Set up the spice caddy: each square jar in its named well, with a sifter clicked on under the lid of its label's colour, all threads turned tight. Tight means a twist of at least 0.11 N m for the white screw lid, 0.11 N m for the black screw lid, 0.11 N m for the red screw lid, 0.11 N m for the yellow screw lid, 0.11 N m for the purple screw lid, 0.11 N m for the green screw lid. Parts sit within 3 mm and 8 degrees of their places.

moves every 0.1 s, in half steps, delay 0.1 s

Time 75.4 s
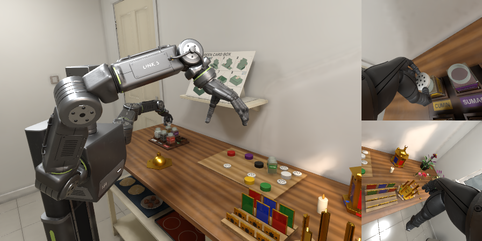C517 R529548406500600500597500476081t513490603i518589604m503590605r489590602l476588586e438527386 L473634672500600500445500417023t514485590i514436591m505463557r491465551l482466546e423584589

L490502495
L490504495
L494504497
L497504497
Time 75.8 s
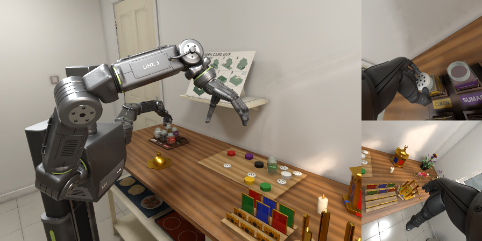C517 R529548406500600500597500476081t513490603i518589604m503590605r489590602l476588586e438527386 L472635672500600500445500417023t514485590i514436591m505463557r491465551l482466546e422584589

L500506497
L499506499
L497506497
L496504498
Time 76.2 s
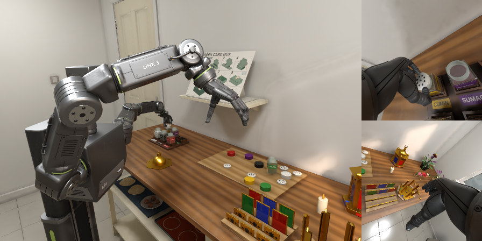C517 R529548406500600500597500476081t513490603i518589604m503590605r489590602l476588586e438527386 L472636672500600500445500417023t514485590i514436591m505463557r491465551l482466546e422585589

L497504497
hold
hold
hold
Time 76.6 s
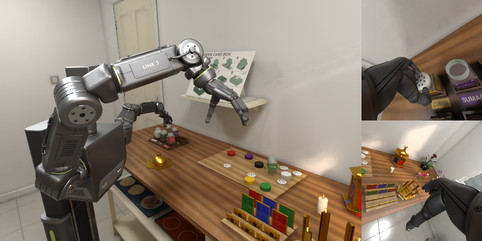C517 R529548406500600500597500476081t513490603i518589604m503590605r489590602l476588586e438527386 L472637672500600500445500417023t514485590i513436591m505463557r491465551l482466546e422585589

Lt499498500i500502500
Lt500499500i500501500
Lt500501500i500499500
L496496498t500502500i500499500
Lt500502500i500498500
L497494500t500503500i500498500
L499488501i500497500
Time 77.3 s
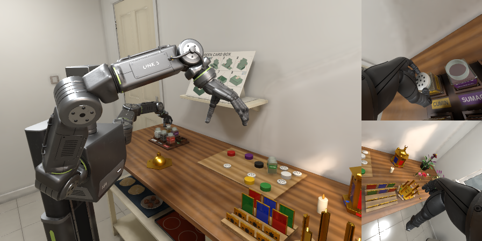C517 R529548406500600500597500476081t513490603i518589604m503590605r489590602l476588586e438527386 L472637672500600500445500417025t513487591i513435591m505463557r491465551l482466546e422585589

L500482503m500500503r500500502l500500501
L499484501t500501500m500500504r500501503
Lt499501500m500500504l500500501
Lr500501503l500500501
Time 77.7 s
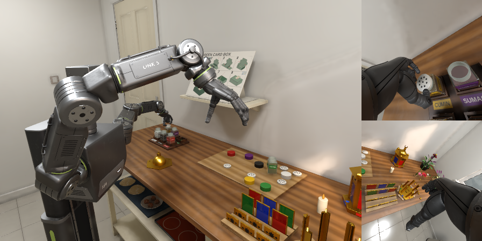C517 R529548406500600500597500476081t513490603i518589604m503590605r489590602l476588586e438527386 L472635672500600500445500417029t513489591i513432591m505463559r492465553l482466547e423585589

Lm500500502l500500501
Ll500500501
Ll501501502
Lt501494500i500506500
Lt502489500i501511500
Lt500497500i500502500
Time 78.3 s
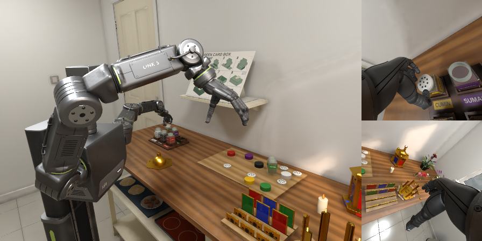C517 R529548406500600500597500476081t513490603i518589604m503590605r489590602l476588586e438527386 L472634672500600500445500417028t513489591i513433591m505463562r492466556l482467549e423585589

Lt500496499i500503499m500500498r500500498l500500499
Lt500501500i500504500m500499500r500500499l500500501
Lt501499500i501505500m500500501r500500501
Lt501498500m500500501r500500501
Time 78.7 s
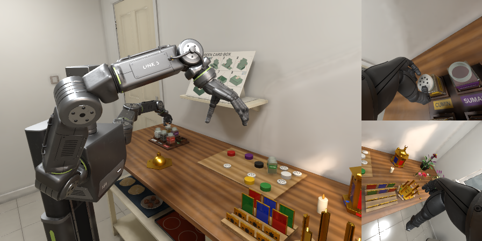C517 R529548406500600500597500476081t513490603i518589604m503590605r489590602l476588586e438527386 L472634672500600500445500417018t513482590i514440591m505463561r492466555l482467549e423585589

Lt500496500
Lt500498500
Lt500498499i500504499m500500499r500500499l500500499
Lt500499500i500501500m500501500r500500499
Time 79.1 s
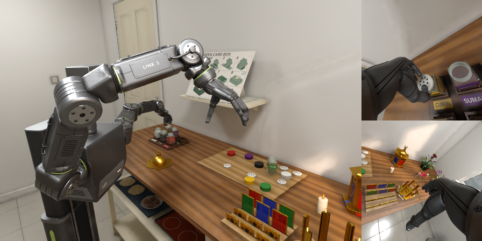C517 R529548406500600500597500476081t513490603i518589604m503590605r489590602l476588586e438527386 L472634672500600500445500417014t514480591i515443591m505463562r492466556l482467550e423585589

Lt500498500i500502500m500501500
Li500499501m500500501r500500501
Lr500500501l500500501
L497500500
L497502500t500501500i500499500
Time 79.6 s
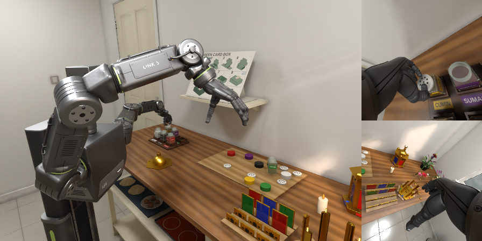C517 R529548406500600500597500476081t513490603i518589604m503590605r489590602l476588586e438527386 L472634672500600500445500417011t514477590i515444592m505464563r492466556l482467550e423585589

L499506499
L497512497
L497520497
L499526499i499499501
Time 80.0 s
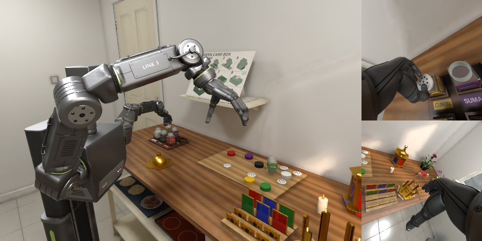C517 R529548405500600500597500476081t513490603i518589604m503590605r489590602l476588586e438527386 L472635672500600500445500417012t514478590i515444590m505464563r492466556l482467550e423585589

L499532499
L500536500t501499501i500501501m500500499r500500499l500500499
L499536501t501496501i500505501m500500497r500500498l500500498
L500536503t501494500i501509500r500500497l501500498
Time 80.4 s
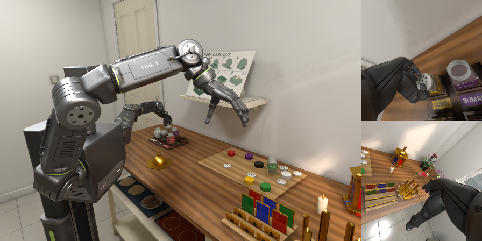C517 R529548404500600500597500476081t513490603i518589604m503590605r489590602l476588586e438526386 L472636672501600501445501417011t514476587i514441588m505464562r492466555l482467550e423586589

Lm500500497l501500498
Li501507501m500500497r500500498l501500498
Lr500500498
Lm500500497r500500498l500500498
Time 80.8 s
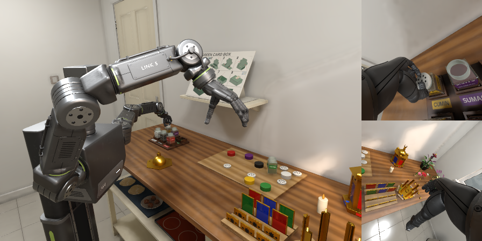C517 R528549404500600500597500476081t513490603i518589604m503590605r489590602l476588586e438527386 L472636672501600501445502416007t513473586i515444587m505463558r492466552l482467547e424587589

L500526503
L500496500t501504505i500501504m501500500l501500500
L500462494497502503500t499511506i498492505m500500504r500500502l500500501
L510446479499506501500t498518506i497486504m500500505l500501502
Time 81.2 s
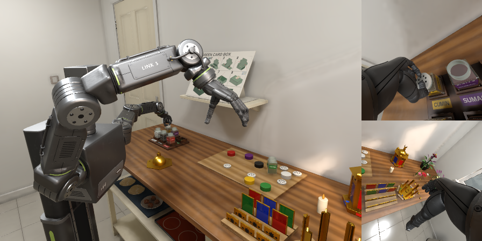C517 R529549405500600500597500476081t513490603i518589604m503590605r489590602l476588586e438527386 L472636672500600500445501417006t514473588i515445589m506463557r492467551l483467546e423586589

L521440458500510500500i498486502m499500505l500501502
L540452426500516500500t500510500r500500502l500501502
L555468404500522500500
L570486390500528500500r500500502l500500501
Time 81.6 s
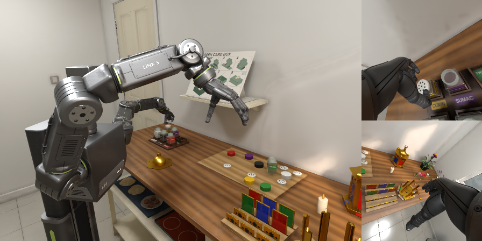C517 R529548405500600500597500476081t513490603i518589604m503590605r489590602l476588586e438527386 L477628665500600500440500420031t512490592i513430592m505464562r492467554l482468549e418581588

L577496386499530499500
L578502382499530499500l500499501
L578502379499530499500
L577502378499532499500
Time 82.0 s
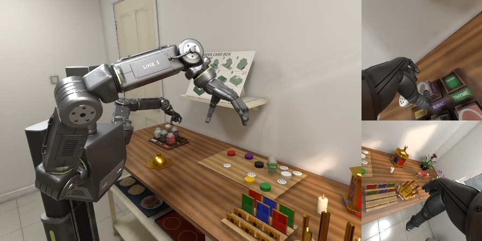C517 R529548406500600500597500476081t513490603i518589604m503590605r489590602l476588586e438527386 L490627647499600501428500431032t513491591i513430592m505464562r492467555l482467550e413576586

L576502379499532499500
L577508380497532500500
L577512380497530500500
L577516380499530499500
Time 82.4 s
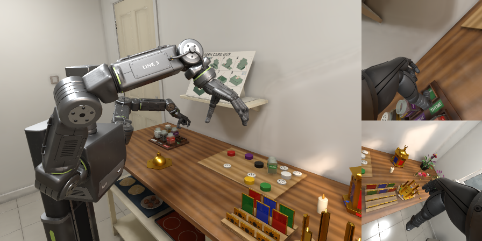C517 R529548406500600500597500476081t513490603i518589604m503590605r489590602l476588586e438527386 L503628627499600501416500445032t513491591i513430592m505464562r492467555l482467550e414574586

L577516380499530499500
L577516380499530499500
L577514380499530499500
L575514382500530500500
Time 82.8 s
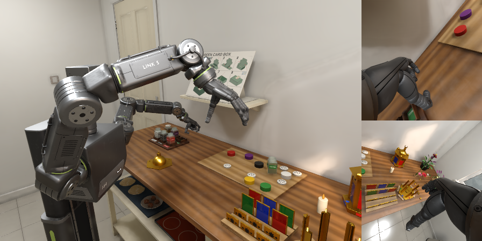C517 R529548406500600500597500476081t513490603i518589604m503590605r489590602l476588586e438527386 L517631608500600500408500460032t513491591i513430592m505464562r492467555l482467550e420575587

L575516382500530500500
L575514382499530499500
L575514382499530499500
L575514382499530499500
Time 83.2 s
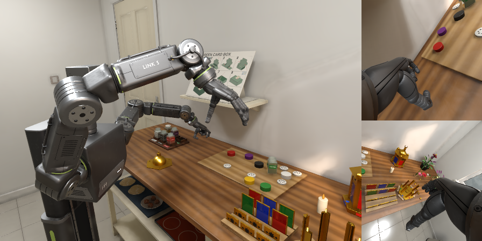C517 R529548406500600500597500476081t513490603i518589604m503590605r489590602l476588586e438527386 L530634588499600500403500476032t513491591i513430592m505464562r492467555l482467550e431579588

L575516382500530500500
L575516382500530500500
L575516382499530499500
L575514382499530499500
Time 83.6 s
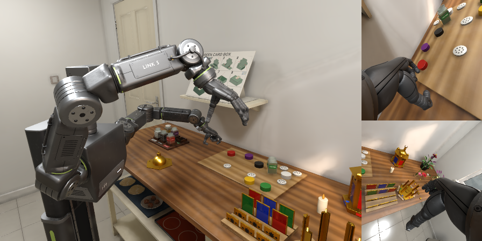C517 R529548406500600500597500476081t513490603i518589604m503590605r489590602l476588586e438526386 L543636569499600500400499494032t513491591i513430592m505464562r492467555l482467550e445587587

L575514382500530497500
L575514382501530499500
L575514382500530497500
L575514382499530499500e597538433
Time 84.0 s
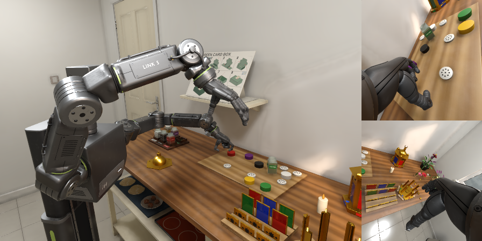C517 R529548406500600500597500476081t513490603i518589604m503590605r489590602l476588586e438526386 L557639550499600500401499511032t513491591i513430592m505464562r492467555l482467550e461596580

L575514382499530499500
L575514382501530499500
L574514383501528499500
L571516389501526499500
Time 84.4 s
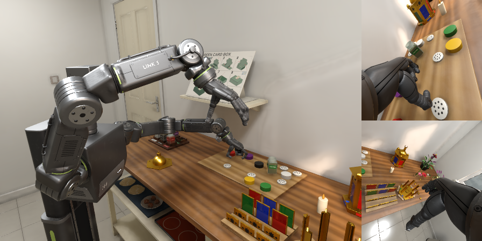C517 R529548406500600500597500476081t513490603i518589604m503590605r489590602l476588586e438527386 L570642531499600500404499528032t513491591i513430592m505464562r492467555l482467550e477602569

L565518397500524497500
L550530419499520499500
L536540444499514499500
L518552469
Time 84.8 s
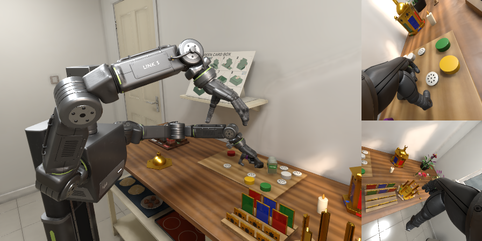C517 R529548405500600500597500476081t513490603i518589604m503590605r489590602l476588586e438526386 L581646515499600500409499541032t513491591i513430592m505464562r492467555l482467550e490605553

L507556487500504497500
L499548496
L497536500
L497520500
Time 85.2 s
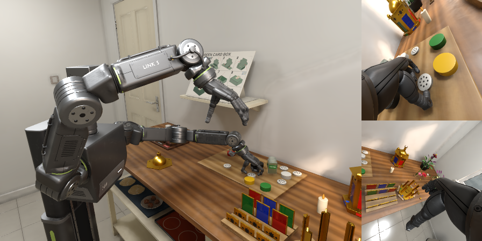C517 R529548406500600500597500476081t513490603i518589604m503590605r489590602l476588586e438526386 L582655512500600500410500543032t513491591i513430592m505464562r492467555l482467550e492609548

hold
hold
hold
hold
hold
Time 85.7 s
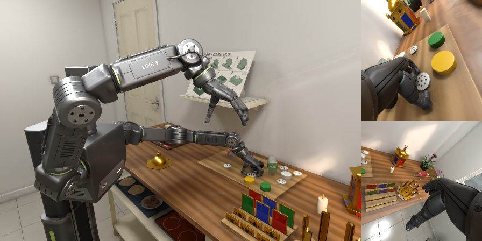C517 R529548405500600500597500476081t513490603i518589604m503590605r489590602l476588586e438527386 L582656512500600500410500543032t513491591i513430592m505464562r492467555l482467550e492610548

Lt501495500i501506500
Lt501489499i501511500
Li501511500
Lt501490499i501512500
Lt500501500i500502500
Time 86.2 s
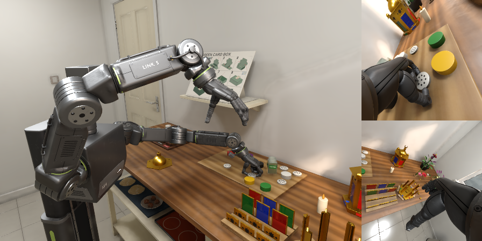C517 R529548405500600500597500476081t513490603i518589604m503590605r489590602l476588586e438527386 L583656512500600500410500543023t513485591i513437591m505464562r492467555l482467550e492610548

Lt500499500i500503499m501500498r500499498l500500498
L496494501t500498499m501500497r500500497
L496472501501500501500t500497499i500504499l501500498
L493454507501498501500t500497499i501504499m500500497r500500498l501500498
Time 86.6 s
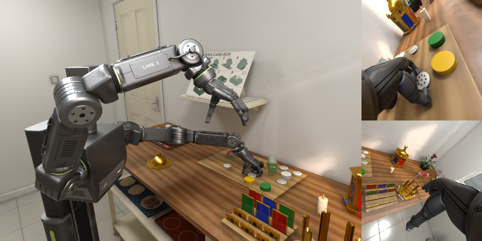C517 R529548406500600500597500476081t513490603i518589604m503590605r489590602l476588586e438527386 L583656512500600500410500543023t513486591i513437591m506464560r492466553l482467548e492610548

L485444517500496500500
L469448540500492500500e476476547
L450460567500488500500m500500498r500499498l500499498e457480571
L435472592500484500500e438478589
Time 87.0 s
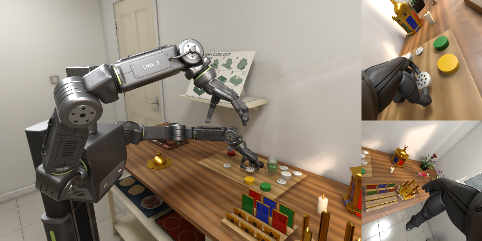C517 R529548405500600500597500476081t513490603i518589604m503590605r489590602l476588586e438526386 L580648516500600500409500541023t513485591i514437591m506463558r492466552l482467547e490607552

L425480607500482500500
L422482615499480501500
L419482618500478503500
L417482619500478503500
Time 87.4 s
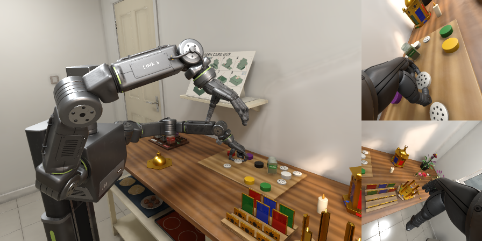C517 R529548406500600500597500476081t513490603i518589604m503590605r489590602l476588586e438526386 L568644534501600500405501531023t513485590i514437591m506463556r492465550l482466545e478603567

L417480619501478501500
L417482619500478500500
L417480619500478500500
L417480619500478500500
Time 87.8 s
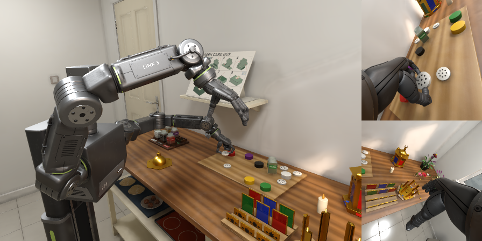C517 R529548406500600500597500476081t513490603i518589604m503590605r489590602l476588586e438526386 L555642553501600500402501518023t513485590i514437591m506463556r492465550l482466545e463597580

L419480618500478503500
L419482618500478503500
L419482618500478503500
L419480618500478500500e416452513
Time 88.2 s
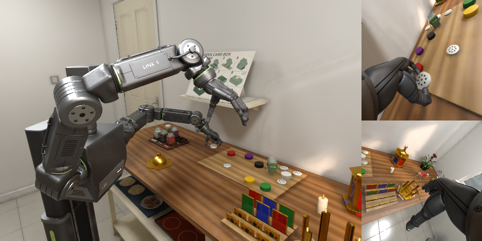C517 R529548406500600500597500476081t513490603i518589604m503590605r489590602l476588586e438526386 L541639573500600500400500506023t513485590i514437591m506463556r492465550l482466545e447587586

L419480618500478500500e422458508
L418480617500478500500e424464504
L419480618500478500500e432472501
L419480618501480501500
